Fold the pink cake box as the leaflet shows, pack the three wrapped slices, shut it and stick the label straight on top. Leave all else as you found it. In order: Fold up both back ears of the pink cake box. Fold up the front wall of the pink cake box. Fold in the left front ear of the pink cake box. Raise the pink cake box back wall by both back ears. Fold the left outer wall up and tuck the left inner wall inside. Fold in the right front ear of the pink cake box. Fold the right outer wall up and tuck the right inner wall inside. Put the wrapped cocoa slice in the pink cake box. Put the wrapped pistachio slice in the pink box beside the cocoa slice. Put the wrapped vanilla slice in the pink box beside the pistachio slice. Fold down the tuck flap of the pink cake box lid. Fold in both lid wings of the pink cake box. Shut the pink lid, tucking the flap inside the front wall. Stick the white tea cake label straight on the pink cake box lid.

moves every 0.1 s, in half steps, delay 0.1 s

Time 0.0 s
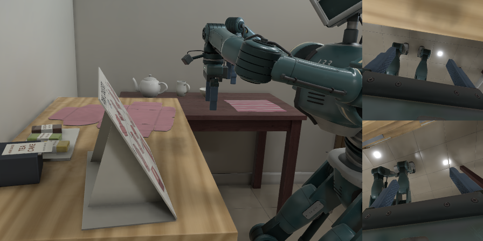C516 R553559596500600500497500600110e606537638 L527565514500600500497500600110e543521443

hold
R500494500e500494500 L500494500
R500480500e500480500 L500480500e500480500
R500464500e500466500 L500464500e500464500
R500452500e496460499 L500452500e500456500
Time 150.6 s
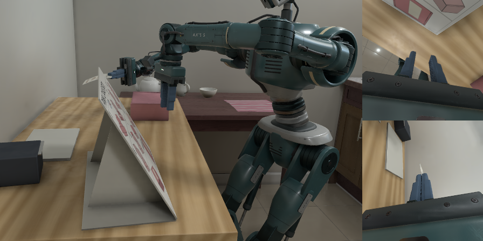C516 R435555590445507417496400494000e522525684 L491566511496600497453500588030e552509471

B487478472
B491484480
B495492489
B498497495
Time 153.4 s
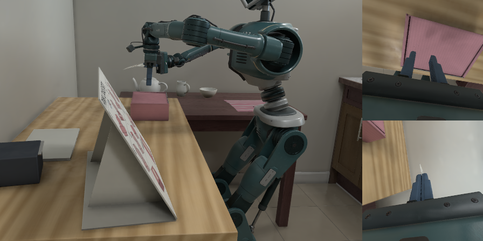C516 R458557683424508436494400495000e563526750 L470567604495600500491500600030e513510542

R565520384500476500500 L482506504
R565518384501476498500 L482506504
R563518384503478500500 L482506504499502502500
R554520385502482501500 L482506504
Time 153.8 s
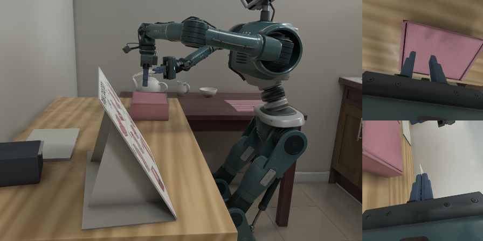C516 R472561658435508424494400494000e557527749 L466568605495600500492500600030e512511545

R544526382500486500500e421530471 L482506504500502500500
R529532381500492500500e399528457 L482506504
R518532390 L483506502500502500500
R509524431 L489504501
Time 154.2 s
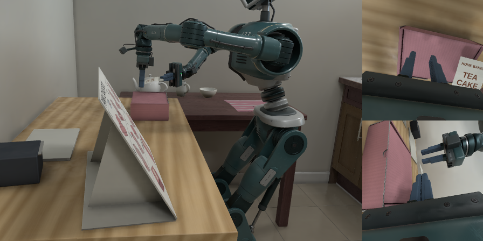C516 R483567630444508418495400494000e535535739 L461569605495600499493500600030e511513549

hold
hold
hold
R500500500
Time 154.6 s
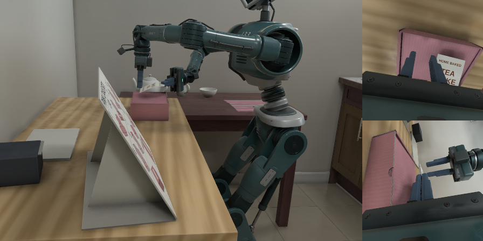C516 R483569625443508418495400493000e533536737 L461570606495600499494500600030e511513549

hold
R500500500
L500498500
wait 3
R493516499500496500500 L499506530
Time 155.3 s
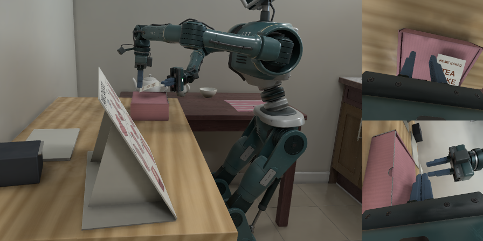C516 R483569625443508418495400493000e533536737 L460569606495600499494500600030e511513549

R488534499500492500500 L498514562
R492540501 L497520579
R497534500 L497522569
R501526498 L499538547e500520548
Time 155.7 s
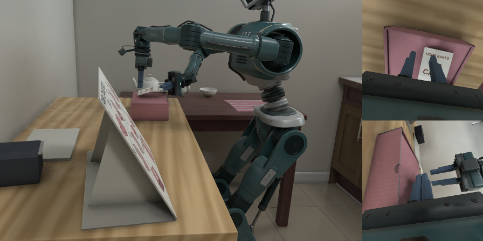C516 R482576625446508416496400493000e532540736 L460572618495600499494501600030e510516563

R501522498 L499554524502500501500e499524524
R500514500 L500554510e498526509
L500540503e499520502
L500522500
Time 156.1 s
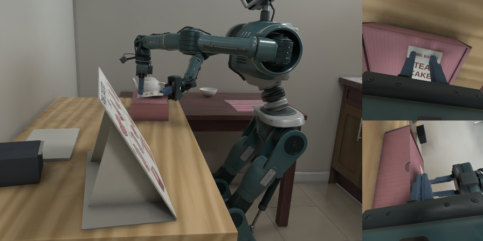C516 R482579624446508416495400493000e531542735 L460582623495600500493500600030e510521566

hold
hold
R500498500500498500513
R500494500
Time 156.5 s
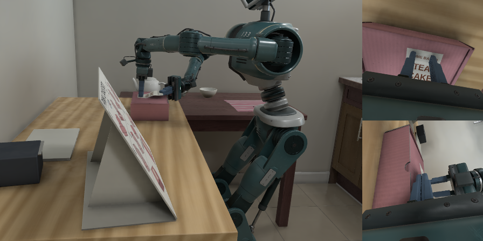C516 R482579624446508416495400493000e531542735 L460583623495600500494499600030e510521566

R500494500503500500500
R503494502
R519498508 L503494500
R542500518500500500507 L511484499
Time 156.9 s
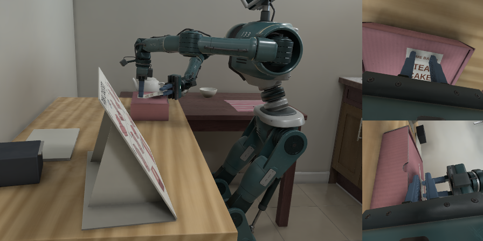C516 R482578625446509416495400493013e532541736 L460583623495600500494500600030e510521566

R556494539 L540478501
R560488560500500500510 L565486505
R555480579 L553510503
R547478583500498500500 L524528501
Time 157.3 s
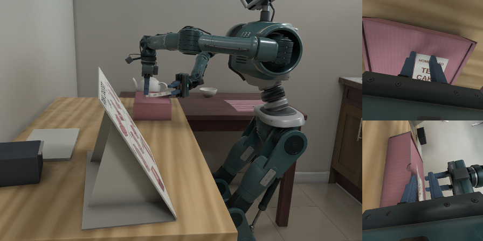C516 R492577632446509416495400493029e542538742 L467580623495600500494500600030e510518561

R528486552 L506526499
R509494517 L500508500e499498504
L503494500
L510482500
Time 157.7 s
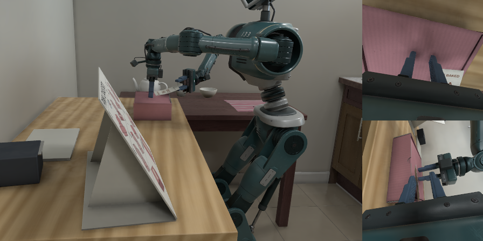C516 R499573644447509416495400493030e556531748 L471584624495600500493500600030e510519559

R500500500 L538482504
L560492504
L549510503
L522524502
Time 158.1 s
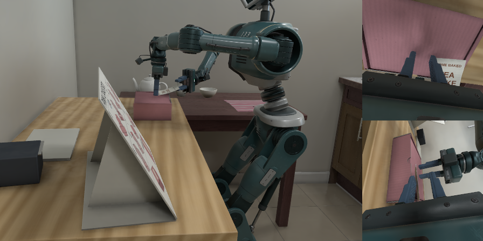C516 R499573644447509416495400493030e556531748 L478581624494600500494500600030e510517556

L506522502
hold
hold
hold
